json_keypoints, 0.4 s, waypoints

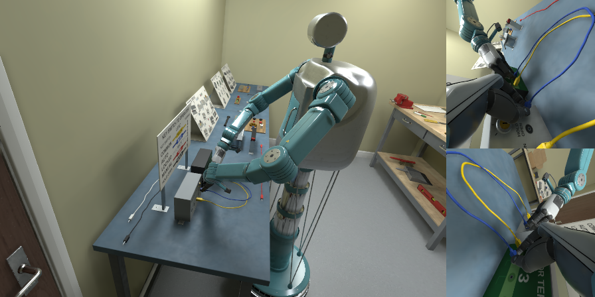R 456 37 58, 45 4 -89, 7 99 8, 0, tips 17 38 124, 17 57 125, 7 45 62. L 464 175 58, 41 -7 -91, 2 100 -7, 0, tips 16 -38 124, 17 -57 125, 6 -45 63. Base. Camera 321 1072 770, 6 -88 -48, -99 -12 8
{"right": {"points": [402.4, 32.4, 165.3, 455.7, 27.1, 57.4, 457.0, 47.0, 59.0], "thumb": [17.4, 38.2, 123.5], "index": [16.6, 57.1, 124.6], "middle": [6.9, 45.0, 62.3]}, "left": {"points": [414.5, 184.0, 166.7, 463.7, 185.3, 56.8, 463.3, 165.4, 58.2], "thumb": [16.4, -38.1, 123.7], "index": [16.7, -56.8, 124.9], "middle": [6.3, -45.2, 63.0]}, "base": [0.0, 0.0, 0.000]}

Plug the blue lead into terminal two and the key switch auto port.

{"right": {"points": [404.6, 32.0, 163.2, 458.6, 25.5, 55.7, 460.1, 46.5, 57.3], "thumb": [17.1, 35.4, 123.7], "index": [16.3, 59.7, 124.7], "middle": [6.9, 45.0, 62.2]}, "left": {"points": [415.1, 182.9, 165.6, 465.4, 185.1, 56.2, 465.1, 164.1, 57.6], "thumb": [16.6, -35.5, 123.6], "index": [16.6, -58.4, 125.2], "middle": [6.2, -45.4, 63.6]}, "base": [0.7, 0.0, 0.000]}
